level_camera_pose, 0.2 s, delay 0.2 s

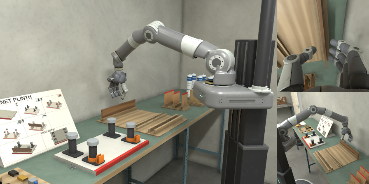R -130 385 1757, 0 99 17, -72 -11 69, 41, tips 0 -33 175, 30 31 178, 0 31 178, -30 32 178. Base. Camera 535, 0 20 98, 100 -1 0
R467596689500599517428489569041t500500500i500500500m500500500r500500500 B500500500

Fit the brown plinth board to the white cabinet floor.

R467602695499598518417489554042
